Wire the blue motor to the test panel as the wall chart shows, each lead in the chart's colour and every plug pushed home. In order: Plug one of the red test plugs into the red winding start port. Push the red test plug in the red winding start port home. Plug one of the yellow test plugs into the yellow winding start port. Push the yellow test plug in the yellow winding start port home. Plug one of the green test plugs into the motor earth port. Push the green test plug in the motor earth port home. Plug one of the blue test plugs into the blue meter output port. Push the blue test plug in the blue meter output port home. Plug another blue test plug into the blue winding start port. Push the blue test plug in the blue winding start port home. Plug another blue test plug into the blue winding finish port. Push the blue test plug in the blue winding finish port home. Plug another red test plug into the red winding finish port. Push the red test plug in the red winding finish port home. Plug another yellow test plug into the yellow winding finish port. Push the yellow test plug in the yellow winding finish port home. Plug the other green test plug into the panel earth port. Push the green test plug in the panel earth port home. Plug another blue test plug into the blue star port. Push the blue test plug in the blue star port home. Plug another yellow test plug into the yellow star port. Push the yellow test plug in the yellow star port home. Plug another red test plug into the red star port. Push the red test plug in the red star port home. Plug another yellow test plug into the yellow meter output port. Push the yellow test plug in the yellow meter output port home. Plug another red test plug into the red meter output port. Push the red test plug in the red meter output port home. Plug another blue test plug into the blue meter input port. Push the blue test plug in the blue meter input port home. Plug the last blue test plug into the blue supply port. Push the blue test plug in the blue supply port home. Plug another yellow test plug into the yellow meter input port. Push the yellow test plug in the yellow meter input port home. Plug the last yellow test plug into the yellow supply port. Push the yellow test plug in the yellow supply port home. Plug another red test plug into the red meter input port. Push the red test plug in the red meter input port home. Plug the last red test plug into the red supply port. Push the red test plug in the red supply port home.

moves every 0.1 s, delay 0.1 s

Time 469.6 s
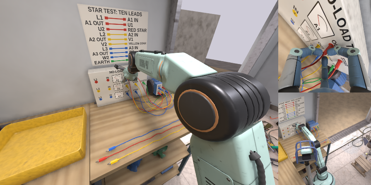C532 R480566403469566568564462566013t500486632i513507633m487507633e534528281 E476530

Rt500504500i496498500m504498500
Rt500504500i499500500m504498500
Rt500501499i497498498m503499498
Rt500506496i491495494m508495494
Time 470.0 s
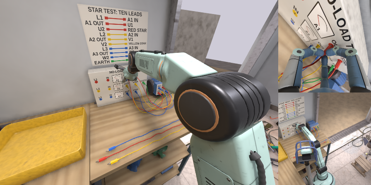C532 R480566403469566568564462566007t500489633i511506633m490506634e534528281 E476530

Rt500508494i490494493m510494492
hold
R499500501
R498501504
R497501507i491495495m511494492
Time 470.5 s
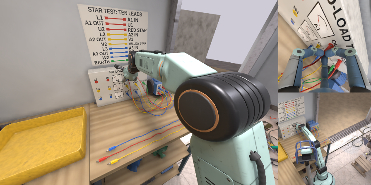C532 R480566403469566568564462566005t500489633i508505631m490506633e534528281 E476530

R496501510t500510493i491495494m513493490
R495501512i491495494m514493489
Rt500512492i491495494
Ri494496496m515493489
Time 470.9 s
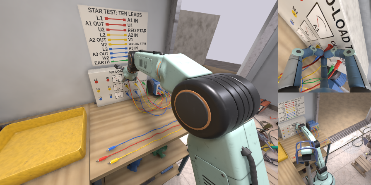C532 R480566405469567568564462567003t500488633i504502628m489505633e533529284 E476530

Ri494496497
hold
Rt500511493
R498502505t500507495i498499499m510495492
R498502504t500500498i506503503m502500497
R499502502t500494500i511506505m496503500
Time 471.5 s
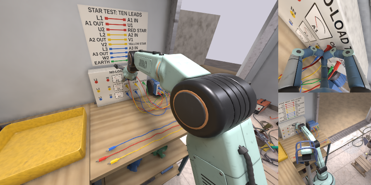C532 R479566405469567568564462567002t500489633i503502627m489505633e533530284 E476530

R501501499t500493500i513507506m495504500
R502500495i513507507m495504501
R503499494t500498500m498502500
R505495491500501500500i502501501
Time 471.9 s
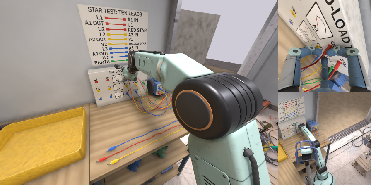C532 R480566404469566568564462566018t500482632i514508632m485508632e534529282 E476530

R508491489500503500500
R514491486499508500500i498499499
R522492485498514499500
R533498485498519499500
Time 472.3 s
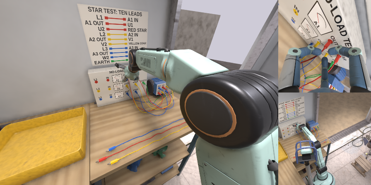C532 R484563399473567570568462563020t500482632i516509633m485509632e536526276 E476530

R542506485497523499500
R549512485497524499500
R552516484497523500500
R552518484497521500500
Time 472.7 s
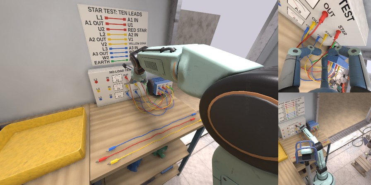C532 R502565393496569572584464540019t500482632i515509633m485509632e540522268 E476530

R554520483498520499500
R552521483498518500500
R553522483497518500500
R552522484497518500500
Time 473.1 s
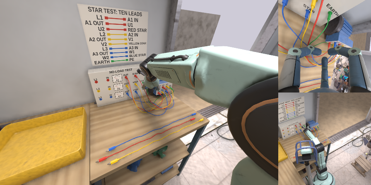C532 R525573385515571568593465515019t500482632i515509633m485509632e543519261 E476530

R552523484498518500500
R552524483498517500500
R552524483498517500500
R552524483498518500500
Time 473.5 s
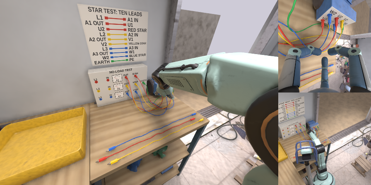C532 R548583378531573560594467492019t500482632i515509633m485509632e544518257 E476530

R552524483498519501500
R550525484498521501500
R548525484497522501500
R546524485497524502500
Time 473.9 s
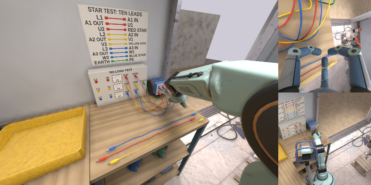C532 R571594371545575548589468467019t500482632i515509633m485509632e544518258 E476530

R540521487498524502500
R528516491499519501500
R516510495499513500500
R508504497499507500500
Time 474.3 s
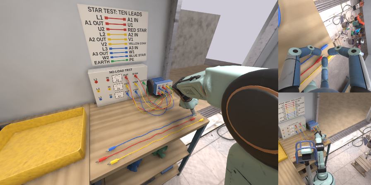C532 R588603365555578530575470442019t500482632i515509633m485509632e545520266 E476530

hold
hold
hold
R508505503500501500500t500499500i501501500m499500500
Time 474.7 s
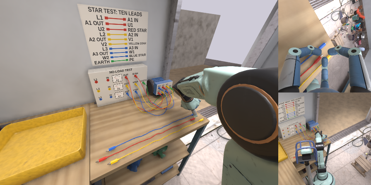C532 R590604364556579526571469437019t500482632i515509633m485509632e545521268 E476530

R516509507500502500500
R523513510500502500500
R526515510500502500500
R523516509500502500500
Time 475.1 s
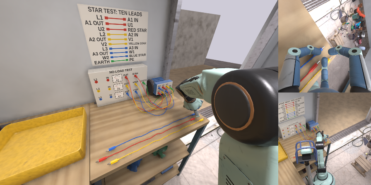C532 R597608367557579524570469435021t500481632i516510633m484509632e546523273 E476530

R516516506
R505512502501501499500
R495508498
R487504495
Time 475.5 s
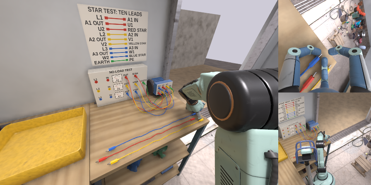C532 R602614369558578523568469434021t500481632i516510633m484509632e548525279 E476530

R484502494
R487503495
R493505497t500499501m499500501
Rm498500501
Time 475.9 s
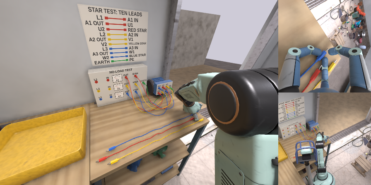C532 R597615367558578524568469434020t500483632i516510633m485510632e547524277 E476530

Rt500497502
R499504499m496499501
Rt500496502
Rt500503502i496497500m502496501
Rt500504501
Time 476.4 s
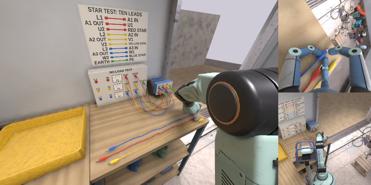C532 R596615367557578524568470433020t500483632i516510633m486510632e547524277 E476530

Ri496497500
Rt500505500i495497500m504496500
Rt500504500i495497500m504496500
Rt500499500i495497500m499498500
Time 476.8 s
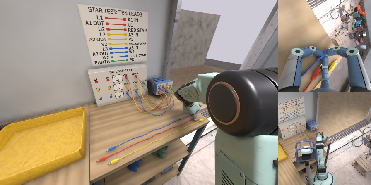C532 R596615367557578524568470434011t500487633i512507633m489509633e547524277 E476530

Ri495497500
Rt500502499i498499499m502496498
Rt500505498i496499497m505495496
Ri496499497m506495496
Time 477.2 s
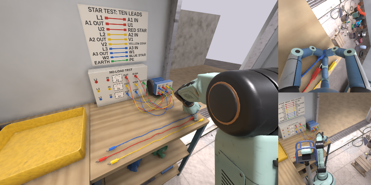C532 R596615367558578523568469434009t500487633i509504633m489508633e547524277 E476530

R501503500
R501500500
R500495500i498499499
R498485499t500505497i499499500
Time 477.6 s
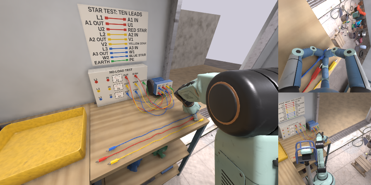C532 R596615367558578523568469434007t500488633i507504631m489509634e547524277 E476530

R495476498t500504497i501500501m504495496
R494475497
R494479498
R496488499
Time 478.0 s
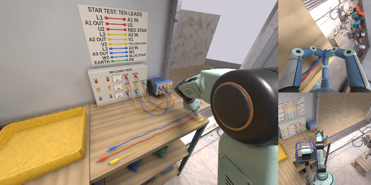C532 R595606366558578523568469434006t500488633i507504631m490509634e546523272 E476530

hold
R500500500
hold
hold
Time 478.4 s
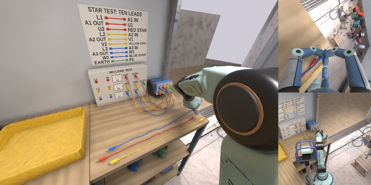C532 R594603365558578523568469434006t500488633i507504631m490509633e546522271 E476530

hold
hold
Ri501500501m504494496
hold
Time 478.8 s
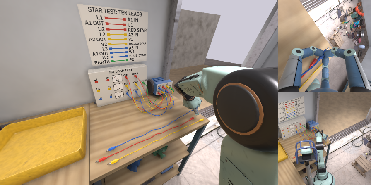C532 R594603365558578523568469434006t500488633i507504631m490509633e546522271 E476530

R500500500500499500500
R498497503500495500500
R495493506500491500500
R491488511500483499500
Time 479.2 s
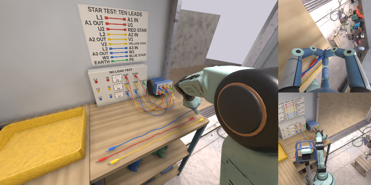C532 R593602366557578526571469437007t500488633i507504631m490508633e545522270 E476530

R487485515501475499500
R482482516502470499500
R479482516502468499500t500505497m504493496
R477483514502468499500i500500501
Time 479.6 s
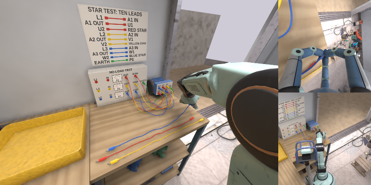C532 R586595373544577547589468468007t500488633i507504631m490508633e545520264 E476530

R475484512502467499500t500505496m505493495
R473486509502468500500
R470486507502467500500
R466487505502467500500
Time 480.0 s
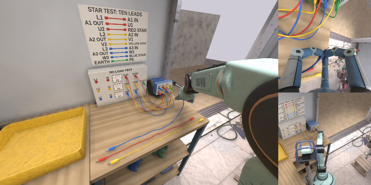C532 R574589378519575564593466512007t500488633i508504632m489508634e544518257 E476530

R461488502502467501500
R454489500502468501500
R448490498502471501500
R443492495502475502500
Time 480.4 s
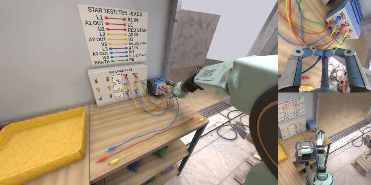C532 R555584379488573567578465552007t500488633i508504632m489508634e543518255 E476530

R441495493501479502500
R439498491501483502500
R439500491500488502500
R439503491
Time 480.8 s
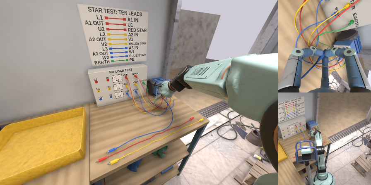C532 R529582376469571563561464571007t500487633i508504632m489508634e543517252 E476530

R439506493
R440508494499502500500
R439510496499505500500
R438512498500506501500
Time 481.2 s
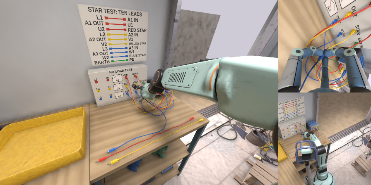C532 R503585373469572562561465571007t500487633i508504632m489508634e545517253 E476530

R441513501500506501500
R442515505500505501500
R443517509500505501500
R445519514
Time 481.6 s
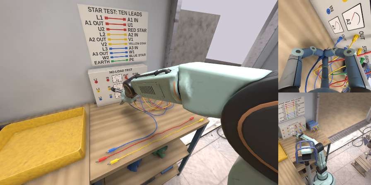C532 R477591375474572565567465566007t500487633i508504632m489508634e541520263 E476530

R448520518500502500500
R456518520
R466514521
R479508517
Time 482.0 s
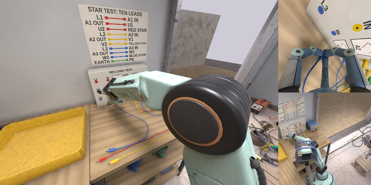C532 R456598382476572565569465564007t500487633i508504632m489508634e528528277 E476530

R490504512
R497501506t500505497m505493495
Rt500504497m504494496
hold
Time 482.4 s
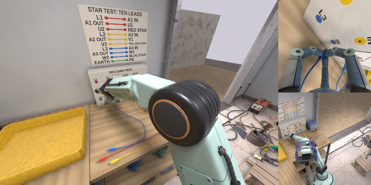C532 R452600387476572565569465564007t500487633i508504632m489508634e523533283 E476530

hold
R500500501
hold
R498500504501500501500
R497499508501499501500
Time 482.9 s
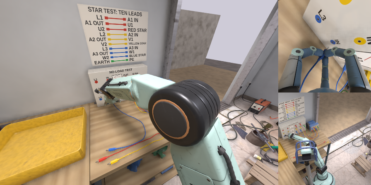C532 R452600387476572565569465564007t500487633i508504632m489508634e523533283 E476530

R496499511
R495499511501499500500
R496500508
R497500506
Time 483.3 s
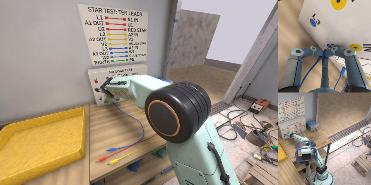C532 R450600391475571566568465564007t500487633i508504632m489508634e521535285 E476530

hold
Rt500504498i499500499
Ri498499498
R500500501i497499498m505495496
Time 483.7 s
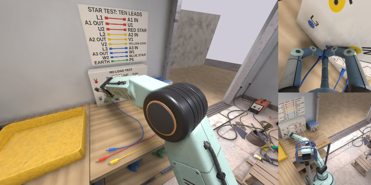C532 R449600392474571566568465564007t500487633i507504632m489508634e520536286 E476530

Rt500506496i496498497m507494494
R500500502504500502500t500509494i494497495m510491491
R500499501507500503500t500513491i490494492m515489487
R500499501507500503500
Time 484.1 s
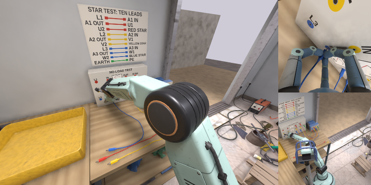C532 R450600393473568568569463563004t500487633i504502629m489508634e520536286 E476530

R499499502507500503500t500512491i495497497
R498499503t500513491m516489486
R497499504t500513490i496497498
hold
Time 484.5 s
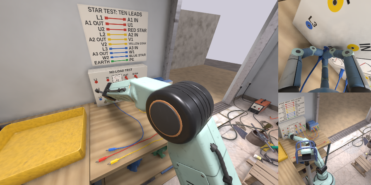C532 R449600393471562573570461560003t500487634i502501627m489508634e521534285 E476530

hold
hold
Rt500508495i498498500m509493493
R500499501t500501500i499500500m501499500
R500500500t500498500i502501500m498501500
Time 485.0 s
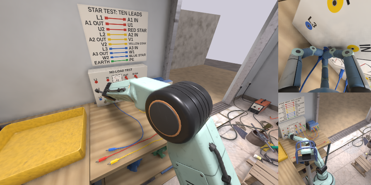C532 R449599394471562573570461560003t500487634i502501628m489508634e521535285 E476530

R500500499500499500500t500496500i504502500m496502500
R502502496499498499500t500494499i509505501m494503499
R504503493497497498500t500496499i509505503m495502499
R504503492496496498500i508505504m498500499
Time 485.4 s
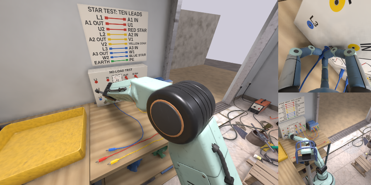C532 R450600392470563572568461562013t500482633i507504628m485510634e522534284 E476530

R503502493496497498500t500500499i506503503m500499499
R502501496498498499500t500501500i504502503
Rm501499500
Ri501501501
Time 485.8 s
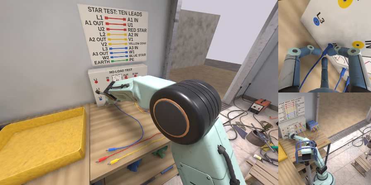C532 R451601390469566568565462566019t500482633i514508632m484509633e523533283 E476530

hold
Rt500505500i496498500m505497500
hold
Rt500505500i496498500m505497500
Rt500505500i496497500m505497500
